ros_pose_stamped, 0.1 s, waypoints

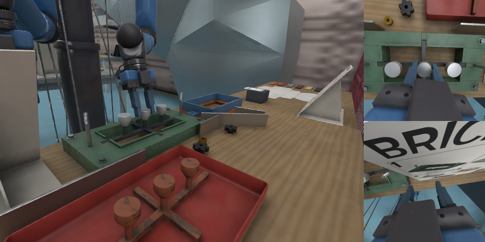R 290 -358 172, 0 0 -100, -8 -100 0, 56. L 354 -72 94, 32 -8 -94, -24 -97 0, 35. Base. Camera 754 -464 279, -52 78 -36, 82 57 5
right_pose: {position: {x: 0.2903, y: -0.3580, z: 0.1715}, orientation: {x: 0.999, y: -0.042, z: 0.001, w: 0.001}}
right_gripper: {position: 0.0565}
left_pose: {position: {x: 0.3543, y: -0.0724, z: 0.0938}, orientation: {x: 0.979, y: -0.118, z: 0.167, w: 0.019}}
left_gripper: {position: 0.0353}
base: {forward: 0.0000, left: 0.0000, turn_left: 0.000}

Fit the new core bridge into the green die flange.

right_pose: {position: {x: 0.2899, y: -0.3579, z: 0.1717}, orientation: {x: 0.999, y: -0.044, z: 0.001, w: 0.002}}
left_pose: {position: {x: 0.3545, y: -0.0725, z: 0.0936}, orientation: {x: 0.977, y: -0.123, z: 0.171, w: 0.021}}
left_gripper: {position: 0.0563}
base: {forward: 0.0001, left: 0.0000, turn_left: 0.000}
